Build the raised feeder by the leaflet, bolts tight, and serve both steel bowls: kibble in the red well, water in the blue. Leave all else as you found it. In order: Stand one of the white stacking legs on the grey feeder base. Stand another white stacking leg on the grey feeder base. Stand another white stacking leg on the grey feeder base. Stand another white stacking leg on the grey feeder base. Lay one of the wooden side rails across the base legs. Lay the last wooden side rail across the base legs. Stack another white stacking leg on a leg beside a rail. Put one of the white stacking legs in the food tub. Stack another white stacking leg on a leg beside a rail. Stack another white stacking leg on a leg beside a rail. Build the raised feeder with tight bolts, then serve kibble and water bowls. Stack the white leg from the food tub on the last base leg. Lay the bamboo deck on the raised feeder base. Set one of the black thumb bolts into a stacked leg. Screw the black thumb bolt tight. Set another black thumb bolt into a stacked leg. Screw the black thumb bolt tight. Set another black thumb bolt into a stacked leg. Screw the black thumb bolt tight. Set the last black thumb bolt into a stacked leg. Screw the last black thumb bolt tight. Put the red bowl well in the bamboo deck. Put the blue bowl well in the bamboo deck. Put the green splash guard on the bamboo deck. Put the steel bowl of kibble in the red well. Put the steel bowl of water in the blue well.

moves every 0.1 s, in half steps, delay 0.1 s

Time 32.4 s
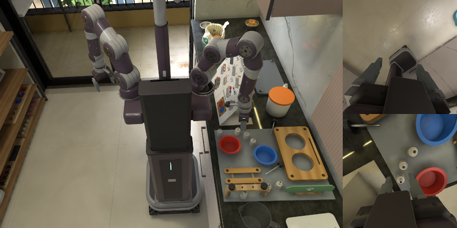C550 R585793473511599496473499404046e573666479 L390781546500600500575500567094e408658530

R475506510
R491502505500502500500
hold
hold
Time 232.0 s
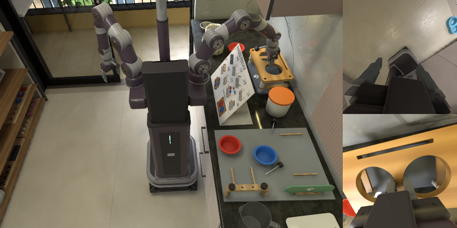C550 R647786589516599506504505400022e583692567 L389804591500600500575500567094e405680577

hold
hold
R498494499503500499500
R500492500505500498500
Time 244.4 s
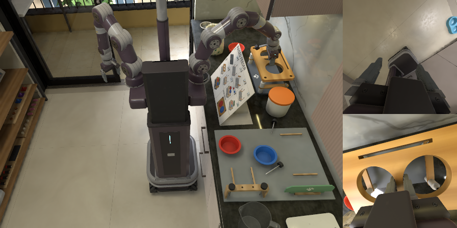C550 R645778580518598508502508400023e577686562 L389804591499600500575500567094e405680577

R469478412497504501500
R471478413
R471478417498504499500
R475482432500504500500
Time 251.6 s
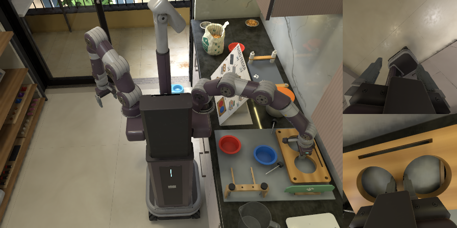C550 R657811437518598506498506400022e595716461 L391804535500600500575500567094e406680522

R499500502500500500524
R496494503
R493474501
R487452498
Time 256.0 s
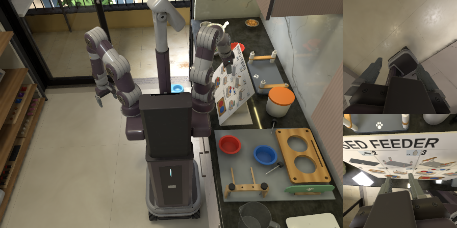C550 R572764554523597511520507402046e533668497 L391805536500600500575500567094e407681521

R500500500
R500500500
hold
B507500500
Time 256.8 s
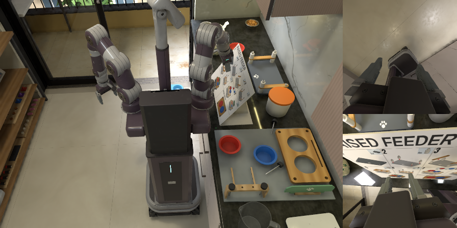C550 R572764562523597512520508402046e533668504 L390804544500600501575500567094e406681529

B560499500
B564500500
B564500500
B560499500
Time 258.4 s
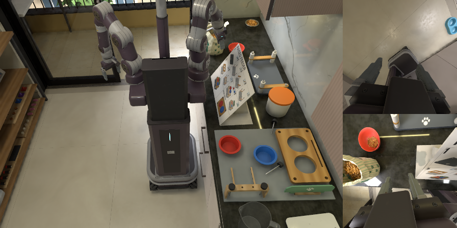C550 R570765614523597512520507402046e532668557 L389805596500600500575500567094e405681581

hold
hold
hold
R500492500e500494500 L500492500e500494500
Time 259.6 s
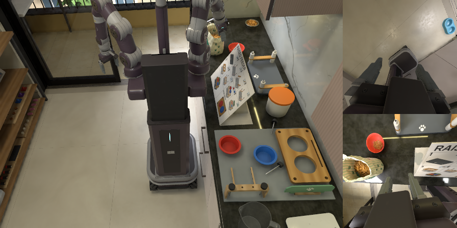C550 R570748613523597512520507402046e531655555 L389789595500600500575500567094e406666580

R500468500e504458506 L502466501e492464507
R501482498e504472506 L502482501e491478509
hold
hold
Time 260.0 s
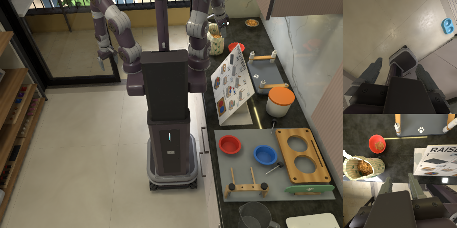C550 R570743613523597512520507402046e532647557 L389783595500600500575500567094e405659581

hold
hold
R520510500500510500500
R539524503500520500500e523500540
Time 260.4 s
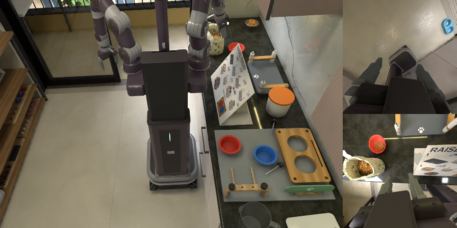C550 R571743613523597512520507402046e532647556 L389783595500600500575500567094e405659581

R564540506500532500500
R582552508502542501500
R592560506504544502500
R595560505505544503500
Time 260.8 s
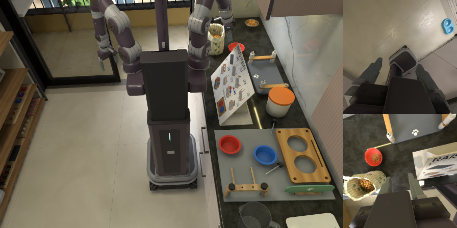C550 R585753615524597506495507400046e540649568 L389783595500600500575500567094e405659582

R593560504504542502500
R593558504503540499500
R592558506501540498500
R592558506500538496500
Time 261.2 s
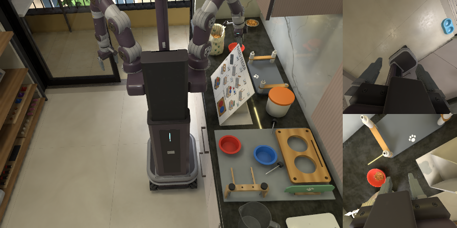C550 R604766617522597500465508407046e556657581 L389783595500600500575500567094e405659581

R595560505496536494500
R596558503494536493500 L499498497
R593558500494538493500
R591556495496538494500
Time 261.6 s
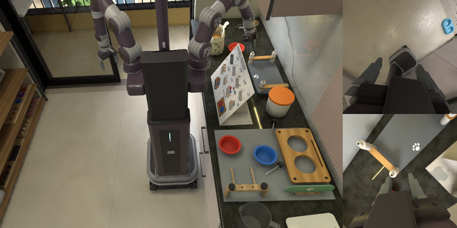C550 R624779618523597491441506419046e572671591 L389783595500600500575500567094e405659581

R587552475498536495500
R583546455500532496500
R573538431502532496500
R561528414502532496500
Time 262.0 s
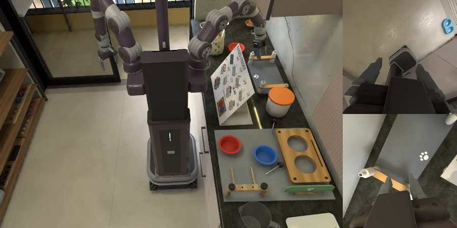C550 R642790612521596483423506436046e585686593 L390783595500600500575500567094e405659581

R548516399499536497500
R540506393499538497500
R530496390499542497500
R520490388498544499500
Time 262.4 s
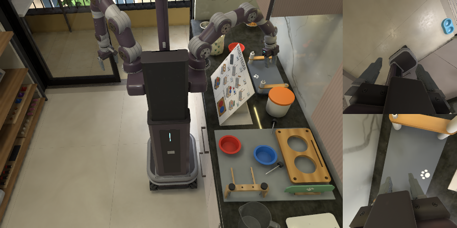C550 R652793592517596478409507459046e594692584 L390783595500600500575500567094e405659581

R515486385498546499500
R512484386498546499500
R512486386496546498500
R513490389496546498500
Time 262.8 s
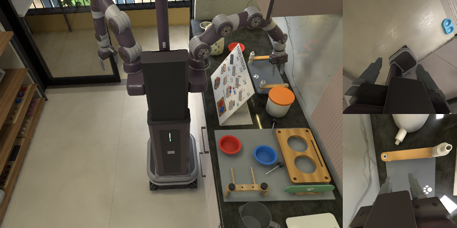C550 R655791569509596473401507491046e598691573 L390783595500600500575500567094e405659581

R512506395498546499500
R512522406498544499500
R510534427497538501500
R506534450498528499500
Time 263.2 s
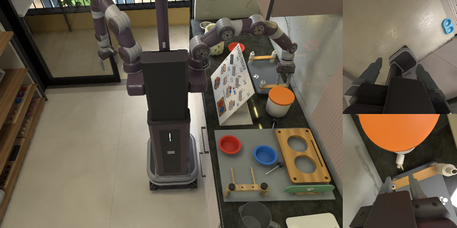C550 R659794548500596471403507523046e602696562 L390783595500600500575500567094e405659581

R501520474498516499500
R500506491
R498498499
hold
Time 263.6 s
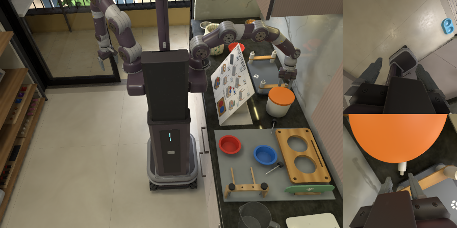C550 R660798544496595470406506532046e605702558 L390783595500600500575500567094e405659581

R496500498
R494512495
R488524492501502503500
R487532490
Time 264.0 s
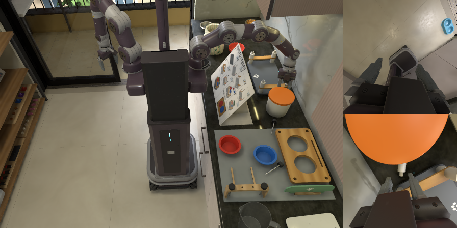C550 R659800543496595470406506532046e605703558 L390783595500600500575500567094e405659581

R490534489
R493536488
R494536488
R496532489
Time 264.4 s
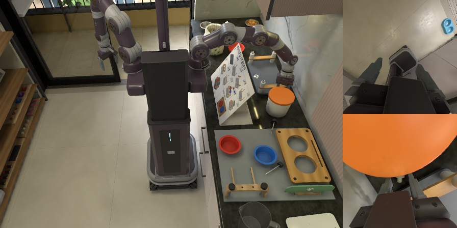C550 R657808541495595470406505533046e606708556 L390783595500600500575500567094e405659581

R497526492
R498514495
hold
hold
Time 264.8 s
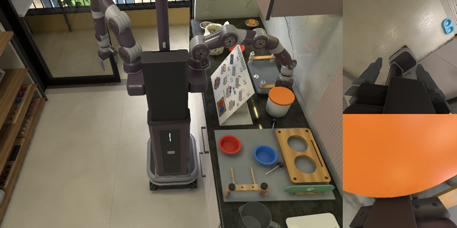C550 R657812539495595470406505533046e607712556 L390783595500600500575500567094e405659581

R497498501500500500460
R497498501500500500460
R497498501500500500460
R498498499500500500490
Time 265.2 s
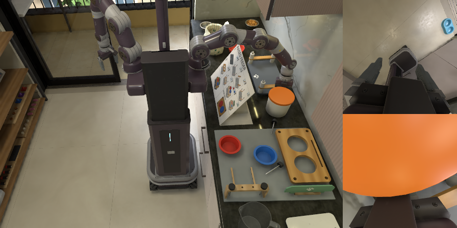C550 R657813539495595470406505533025e607712556 L390783595500600500575500567094e405659581

R500498500500500500490
R500498500501500498490
hold
R496498498500500500500
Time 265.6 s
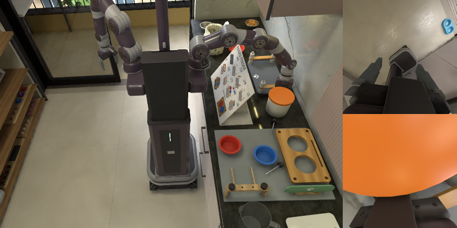C550 R657813539495595471406506533025e607712555 L390783595500600500575500567094e405659581

hold
R497498501
hold
hold
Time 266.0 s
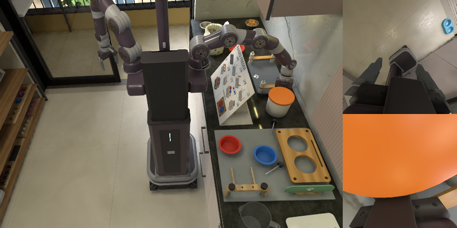C550 R657813539495595470406505533025e607712555 L390783595500600500575500567094e405659581

hold
hold
hold
R498498499
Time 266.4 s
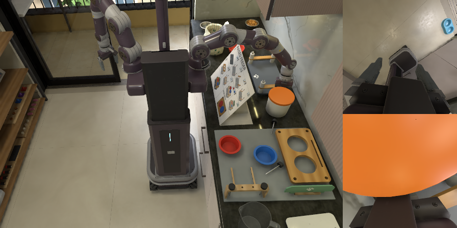C550 R657813539495595470406505533025e607712555 L390783595500600500575500567094e405659581

hold
hold
R498498499 L497502501500502500500
L496506509503508504500
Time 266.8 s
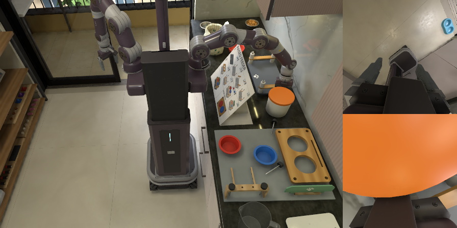C550 R657813539495595470406505533025e607712555 L390783595500600500575500566094e405659581

L495516524506520507500
R498498499 L495528542510536511500
L499538559515550516500
L506546576521564521500
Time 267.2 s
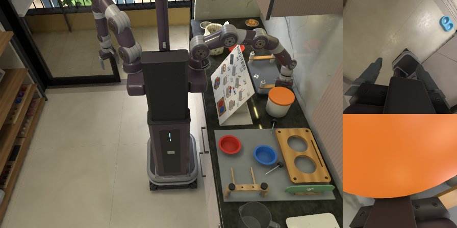C550 R657813539495595470406505533025e607712555 L389788602494600506586502551094e404662585

L521550592526576525500
L542552606531588528500
L567550616538596531500
L594542620544600534500
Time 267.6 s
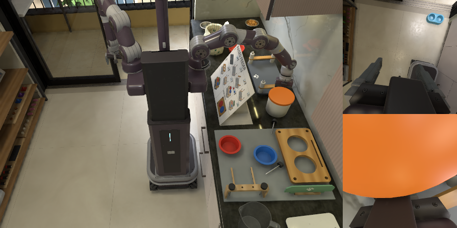C550 R657813539495595470406505533025e607712555 L395799622486594530599516497094e406673597

L621532619550600535500
L649520620559596535500
L671504616569588533500e602602566
L683488605572576530500
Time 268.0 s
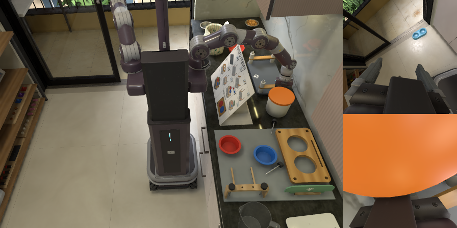C550 R657813539495595470406505533025e607712555 L422805648498573568569551448094e419691612

L686478584570564525500
L683472554567554518500
Re500500500 L671472522563546512500e618582507
L655472496558538508500
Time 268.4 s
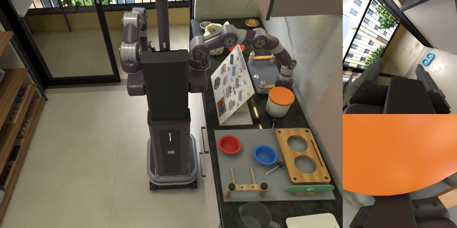C550 R657813539495595470406505533025e607712555 L461801664524536590535584458094e445710619

L633474477550532506500
L606476468541526502500
L578482466531520499500
L550488473522514500500
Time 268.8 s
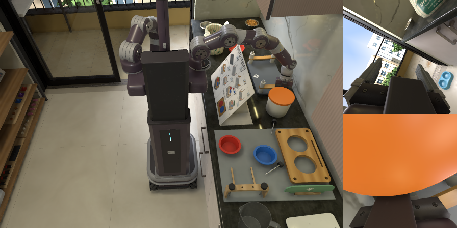C550 R657813539495595470406505533025e607712555 L487796660542507590524595481094e465723616

Re500502500 L525492485513508500500e521516497
L507496494
hold
hold
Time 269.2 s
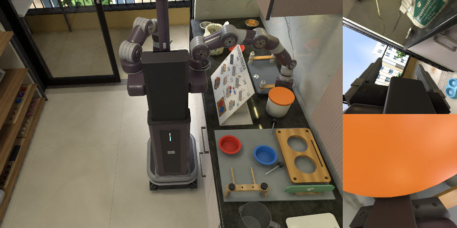C550 R657813539495595470406505533025e607712555 L492795658546500589523596488094e470727614

hold
R499476506 L498500499500500500462
R500452513
R501430521
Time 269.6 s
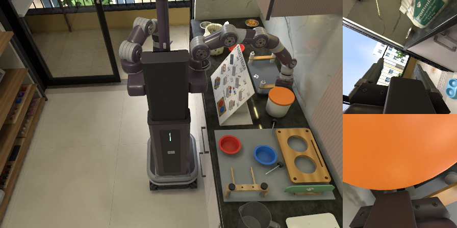C550 R657810540495595470406506533025e606711556 L492795658546500589523596488070e470727614

R500420529502498501500
R490424549502488501500
R483440567502474501500
R489464583502458501500
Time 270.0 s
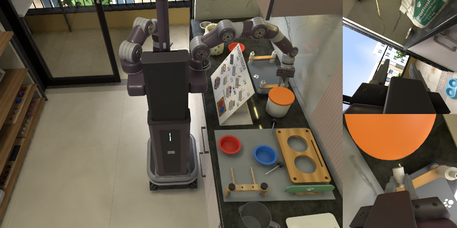C550 R656795548498596471404506527025e603699559 L492795657546500589523596488056e470728614

R498484592504446502500
R506494600505438503500
R507496605505436503500
R507496607506436501500
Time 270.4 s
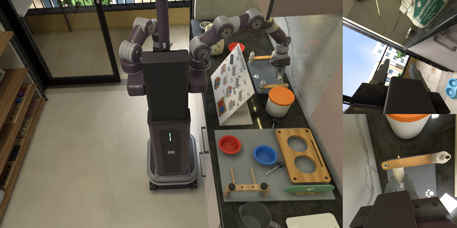C550 R656791568507596474401504488025e599692569 L492795658546500589523596488056e470728614

R504494608506436501500
R496494607505436503500
R487494607505436503500
R476496606504436502500
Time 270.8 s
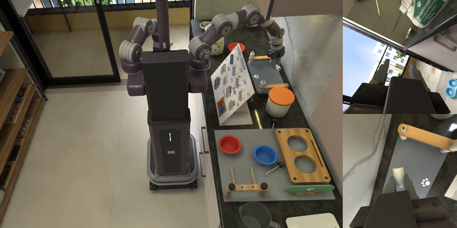C550 R656791591516597483417504444025e596692579 L492795658546500589523596488056e470728614

R467494606503434504500
R461494605503434504500
R457492604503436504500
R453488595503442504500
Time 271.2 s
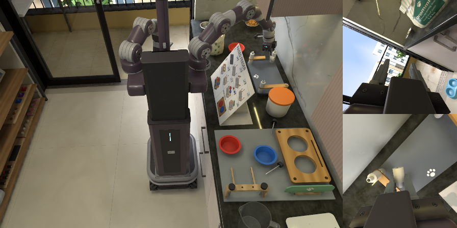C550 R649790613520598493451503413025e591690588 L492795658546500589523596488056e470728614

R446478585503448504500
R432470574501456503500
R418468565500460504500
R410482550500454504500
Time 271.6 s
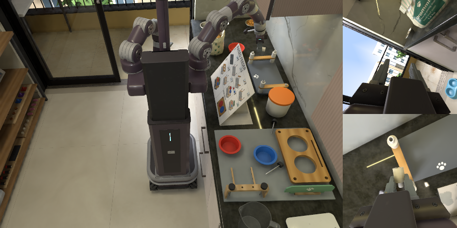C550 R637786631519598500485503401025e584686595 L492795658546500589523596488056e470728614

R403500536500444504500
R397512526499438506500
R390514523499436506500
R384510511499436506500
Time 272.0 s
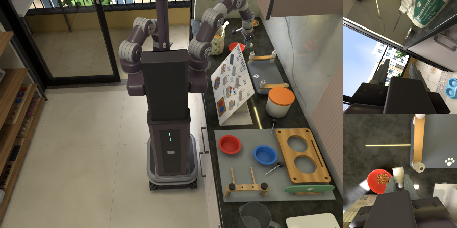C550 R616786639515599507526503403025e575680598 L492795658546500589523596488056e470728614

R382504497497438505500
R382494482498442504500
R384486469496444503500
R387482464495444502500 L499498497
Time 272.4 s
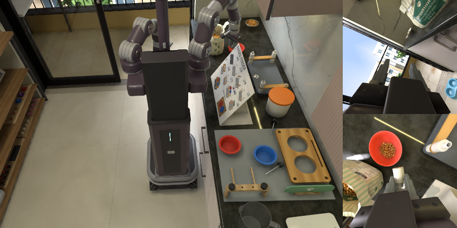C550 R592786637509599511565503424025e564673598 L492795658546500589523596488056e470728614

R387482464493442501500
R387486473493440501500
R385492485493438501500
R386502503493438501500
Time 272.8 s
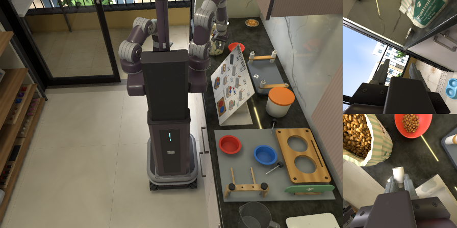C550 R569783631505599510590499457025e552666594 L492795658546500589523596488056e470728614

R389508520495438502500
R391512530495438502500
R390514536496438503500
R389516538496438503500
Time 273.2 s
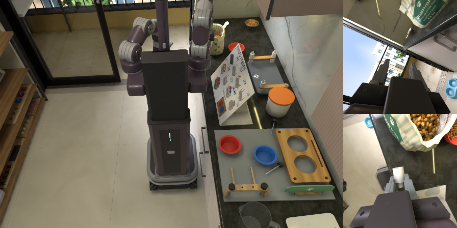C550 R546785635502600506600498501025e541666598 L492795658546500589523596488056e470728614

R389516538497440501500
R392516537497442501500
R400514539497444501500
R411514548497444501500
